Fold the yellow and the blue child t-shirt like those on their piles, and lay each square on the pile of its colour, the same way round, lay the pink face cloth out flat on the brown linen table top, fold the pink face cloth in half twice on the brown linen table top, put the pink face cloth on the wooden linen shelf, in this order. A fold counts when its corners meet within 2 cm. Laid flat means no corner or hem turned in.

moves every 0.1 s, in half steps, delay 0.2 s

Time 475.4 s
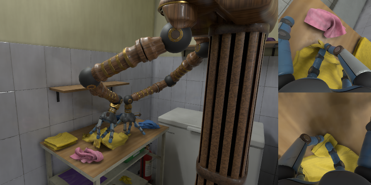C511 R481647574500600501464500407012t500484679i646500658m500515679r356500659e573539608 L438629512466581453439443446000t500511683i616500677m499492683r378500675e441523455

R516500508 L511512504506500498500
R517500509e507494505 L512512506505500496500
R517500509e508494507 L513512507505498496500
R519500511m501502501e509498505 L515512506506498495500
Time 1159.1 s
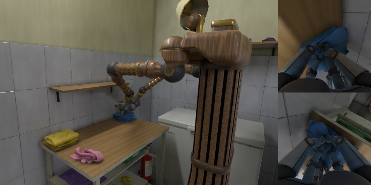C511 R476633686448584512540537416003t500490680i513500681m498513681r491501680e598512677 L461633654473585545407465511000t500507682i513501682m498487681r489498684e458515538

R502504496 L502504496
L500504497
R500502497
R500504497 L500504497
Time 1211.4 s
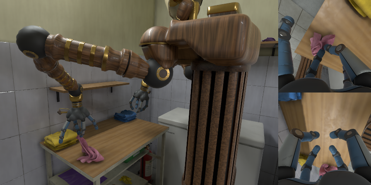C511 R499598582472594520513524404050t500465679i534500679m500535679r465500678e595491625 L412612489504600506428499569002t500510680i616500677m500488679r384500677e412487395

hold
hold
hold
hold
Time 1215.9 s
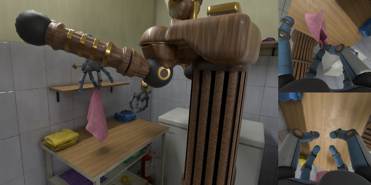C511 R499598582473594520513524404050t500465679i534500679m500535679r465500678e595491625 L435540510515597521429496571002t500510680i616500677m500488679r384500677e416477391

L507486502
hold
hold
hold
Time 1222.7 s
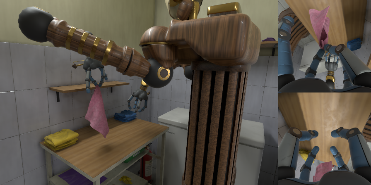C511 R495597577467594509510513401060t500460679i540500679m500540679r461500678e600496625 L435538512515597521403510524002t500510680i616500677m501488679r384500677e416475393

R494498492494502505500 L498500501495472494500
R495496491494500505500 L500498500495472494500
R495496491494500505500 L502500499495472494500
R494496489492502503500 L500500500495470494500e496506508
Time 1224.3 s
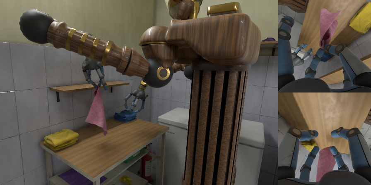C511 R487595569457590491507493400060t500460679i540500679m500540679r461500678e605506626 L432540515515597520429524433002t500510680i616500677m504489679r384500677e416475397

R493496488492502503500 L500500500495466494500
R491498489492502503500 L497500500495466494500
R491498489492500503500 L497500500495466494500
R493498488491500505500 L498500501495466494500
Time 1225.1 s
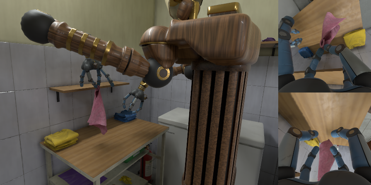C511 R483594565451585482505482402060t500460679i540500679m500540679r461500678e608513626 L431540516514597519477522405002t500510680i616500677m505489679r384500677e415477398

R493498488491502505500 L500500500494466492500
R494496489494502505500 L500500500495466494500e493518511
R491496489494502505500 L498498501495466494500
R491496489492502503500 L498500501495466494500
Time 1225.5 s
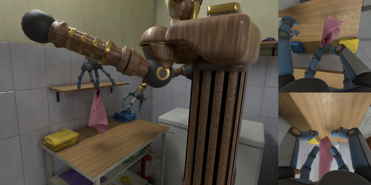C511 R481593563448582477505476403060t500460679i540500679m500540679r461500678e609516625 L431540517514597519504519402001t500510679i616500677m506489679r384500677e415476399

R491496489492500503500 L498500501495466494500
R493498488492500506500 L500500500495466494500
R493498488492502506500 L500500500495466494500e496506508
R494496489492502503500 L500500500495466494500e490522510
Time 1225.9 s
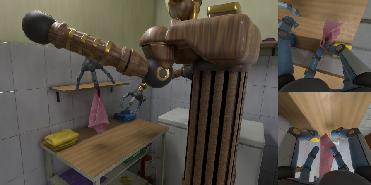C511 R479593560445579472505470405060t500460679i540500679m500540679r461500678e610520625 L430541517514597519531514406001t500510679i616500677m506489679r384500677e415475400

R494496489492502503500 L497500500495466494500
R491498489492500503500 L497500500495466494500
R493498488492500503500 L500500500495468494500
R494498489494502505500e500510500 L500500500496468495500
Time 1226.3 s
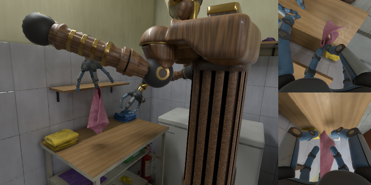C511 R477592558443576468505465407060t500460679i540500679m500540679r461500678e610524625 L429541518514597518555508417001t500510679i616500677m507489679r384500677e414476401

R494498489494502505500e499514498 L498500501496468495500e496508508
R493496488492500503500 L498498501496468495500e490526510
R491496489492500503500 L497500500495468494500
R493496491494502505500 L499500498495470494500
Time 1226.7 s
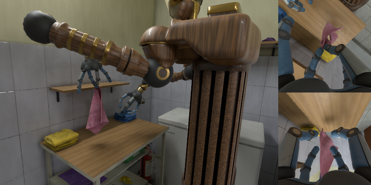C511 R475592556440572465505460409060t500460679i540500679m500540679r461500678e611527624 L429541519513597518574503433001t500510679i616500677m507489679r384500677e414477402

R494498489494502505500 L500500500496470495500
R496498488492500503500 L501498502496470495500
R494496489492500503500 L500498500496472495500
R493496491494502505500 L498500501496472495500e496508508
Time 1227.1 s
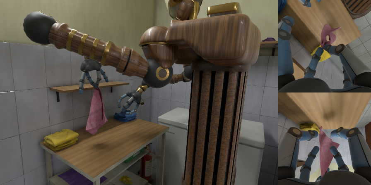C511 R473591554438569461506455411060t500460679i540500679m500540679r461500678e611531624 L428542519513598518588497453000t500509679i616500677m508490679r384500677e415475402

R493498491494502505500 L497500500496472495500e490524510
R495498491494502502500 L499500498496472495500
R495498491494502502500 L500500500496474495500
R495498491495500504500 L502500499496474495500
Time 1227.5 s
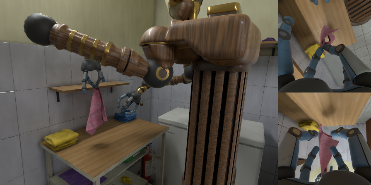C511 R471591552436565459506451413060t500460679i540500679m500540679r461500678e612534623 L428542520513598518596492473000t500509679i616500677m508490679r384500677e414476403

R495498491495500504500 L502500499496474495500
R495496491495502504500 L500500500498476497500
R495498491495502504500 L500498500498476497500e495512507
R495498491494500502500 L499498498498476497500e489528509
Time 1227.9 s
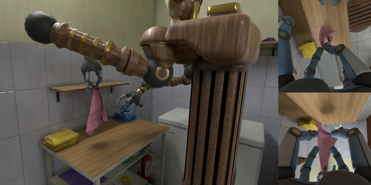C511 R470591551434562457507448415060t500460679i540500679m500540679r461500678e612537622 L428542520513598517599488493000t500509679i616500677m509490679r384500677e415474404

R494498492494500502500 L499500498498478497500
R494498492495500504500 L499500498498480497500
R498498491495500504500 L500498500498480497500
R498496491497502502500 L500498500498480497500
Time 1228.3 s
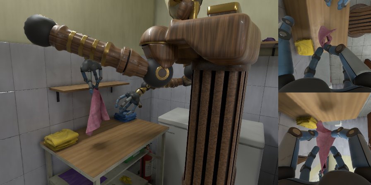C511 R468590549433558455508444417060t500460679i540500679m500540679r461500678e612540621 L427542521512598517598486510000t500509679i616500677m509490678r384500677e414477404

R497498492497502502500 L500500500498482497500
R497498492497500502500 L500500500498484497500
R498498494497500502500 L500500497498484497500
R498498494496500501500 L500498497499486498500
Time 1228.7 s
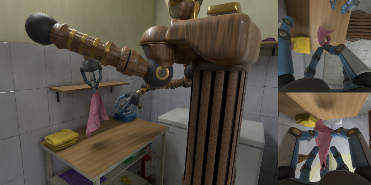C511 R468590548431556453508442419060t500460679i540500679m500540679r461500678e612542621 L427543521512598517596484525000t500509679i616500677m509490678r384500677e414475405

L502498499499492498500
hold
hold
hold
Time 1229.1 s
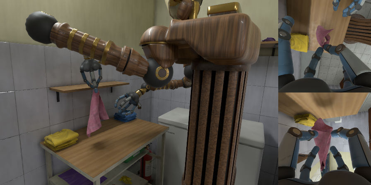C511 R467590548431555452508441420060t500460679i540500679m500540679r461500678e612543620 L427543521513598517593483531000t500509679i616500677m508490678r384500677e414475405

R500498497
hold
hold
hold
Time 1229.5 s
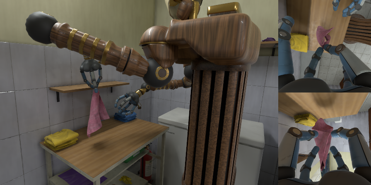C511 R467590547431555452508441420060t500460679i540500679m500540679r461500678e612543620 L427543521513598517593483531000t500509679i616500677m508490678r384500677e414475405

hold
hold
hold
hold
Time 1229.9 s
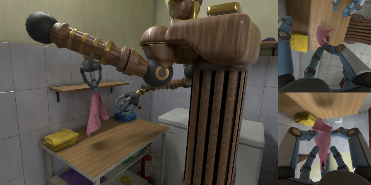C511 R467590548431555452508441420060t500460679i540500679m500540679r461500678e612543620 L427543521513598517593483531000t500509679i616500677m508490678r384500677e414475405

hold
hold
hold
hold
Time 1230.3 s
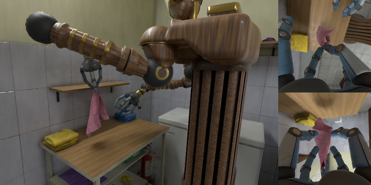C511 R467590548431555452508441420060t500460679i540500679m500540679r461500678e612543620 L427543521513598517593483531000t500509679i616500677m508490678r384500677e414475405

hold
hold
hold
hold
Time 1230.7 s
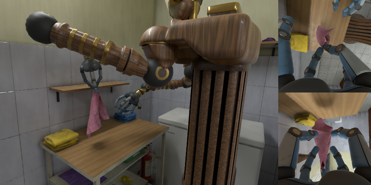C511 R467590548431555452508441420060t500460679i540500679m500540679r461500678e612543620 L427543521513598517593483531000t500509679i616500677m508490678r384500677e414475405

hold
hold
hold
hold
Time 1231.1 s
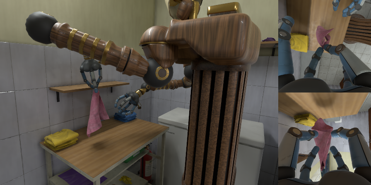C511 R467590548431555452508441420060t500460679i540500679m500540679r461500678e612543620 L427543521513598517593483531000t500509679i616500677m508490678r384500677e414475405

hold
hold
hold
hold
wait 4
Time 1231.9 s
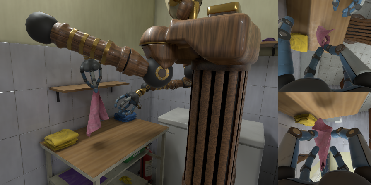C511 R467590548431555452508441420060t500460679i540500679m500540679r461500678e612543620 L427543521513598517593483531000t500509679i616500677m508490678r384500677e414475405

hold
hold
hold
hold
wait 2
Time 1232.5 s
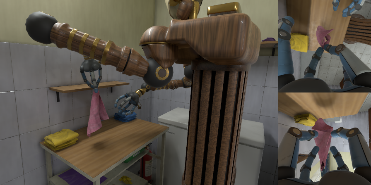C511 R467590548431555452508441420060t500460679i540500679m500540679r461500678e612543620 L427543521513598517593483531000t500509679i616500677m508490678r384500677e414475405

hold
hold
hold
hold
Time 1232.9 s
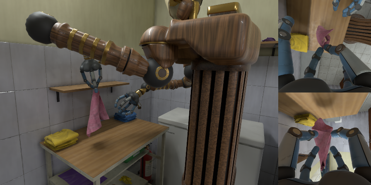C511 R467590548431555452508441420060t500460679i540500679m500540679r461500678e612543620 L427543521513598517593483531000t500509679i616500677m508490678r384500677e414475405

hold
hold
hold
hold
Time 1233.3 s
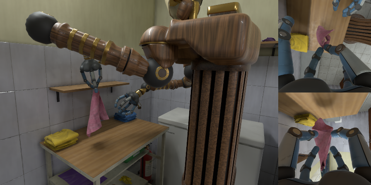C511 R467590548431555452508441420060t500460679i540500679m500540679r461500678e612543620 L427543521513598517593483531000t500509679i616500677m508490678r384500677e414475405

hold
hold
hold
hold
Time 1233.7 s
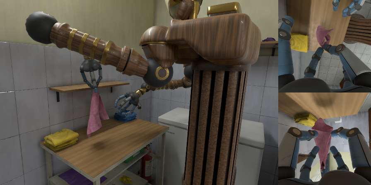C511 R467590548431555452508441420060t500460679i540500679m500540679r461500678e612543620 L427543521513598517593483531000t500509679i616500677m508490678r384500677e414475405

R501500492501504502500t500505500i495500500m500495500r504500500
R502500486500510503500
R504500482500512503500r504500500
R502498480500514503500t500503499i496500499m500496499r504500499e502550480
R500500477500514503500t500501500i499500500m500499500r501500500
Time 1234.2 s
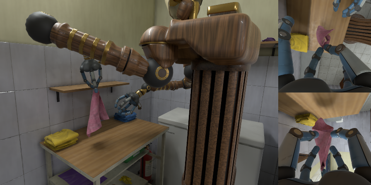C511 R467590546428554455505441420052t500465679i536500679m500536679r464500679e613549618 L427543521513598517593483531000t500509679i616500677m508490678r384500677e414475405

R498500478500516503500t500499500 L500498497
R497498477500518503500
R496498475498520504500t500499500
R495500474498520504500
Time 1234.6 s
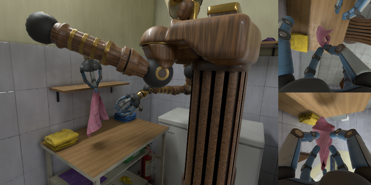C511 R466590542423552464497440420049t500465679i535500679m500534679r465500678e615565611 L427543521513598517593483531000t500509679i616500677m508490678r384500677e414475405

R495502474500520503500
R493502475501520504500
R490502475501522504500
R489504473500522503500
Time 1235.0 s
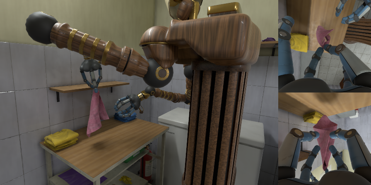C511 R465590537417549475487439422050t500465679i535500679m500534679r465500678e613584598 L427543521513598517593483531000t500509679i616500677m508490678r384500677e414475405

R489502473500522503500
R489502473498522504500
R489504473498522504500
R489504476501520504500
